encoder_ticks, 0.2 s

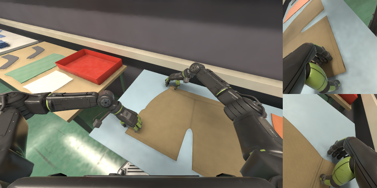R joints 64 35 -59 57 89 -62 -44, 626 -231 861, 0 0 -100, 59 80 1, 54, tips 15 12 124, 21 81 126, 4 81 125, -12 82 122, -27 84 109. L joints 76 45 -98 120 98 -51 -44, 305 61 857, 0 0 -100, 35 94 0, 54, tips 15 -12 124, 21 -81 126, 4 -81 125, -12 -82 122, -28 -84 109. Torso joints 409. Base. Head 0 49. Camera 102 0 1375, 66 0 -75, 0 -100 0
2780,2451,1375,2701,3062,1343,1552,54,15,12,124,21,81,126,4,81,125,-12,82,122,-27,84,109,2918,2561,936,3415,3162,1471,1548,54,15,-12,124,21,-81,126,4,-81,125,-12,-82,122,-28,-84,109,409,0,0,2048,2049,2602

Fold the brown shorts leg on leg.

2778,2449,1375,2698,3062,1345,1549,54,15,12,124,21,82,126,4,82,125,-12,82,122,-27,85,109,2914,2561,934,3413,3160,1473,1544,54,15,-12,124,21,-82,126,4,-82,125,-12,-83,122,-28,-84,109,409,0,0,2048,2050,2602
